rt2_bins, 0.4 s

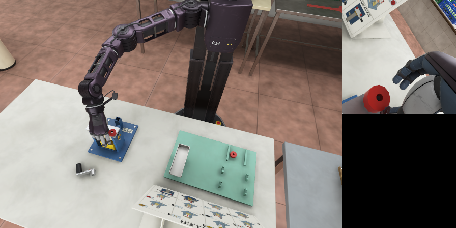R 580 -452 167, 1 1 -100, 94 33 1, 35, tips 16 18 104, 20 66 105, 5 65 105, -8 34 55, -18 33 50. Base. Camera 960 -183 860, -60 -3 -80, -9 100 3

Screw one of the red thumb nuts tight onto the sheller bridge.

0 113 135 129 128 128 128 172 128 126 129 128 128 128 128 128 128 128 128 128 128 128 128 128 128 128
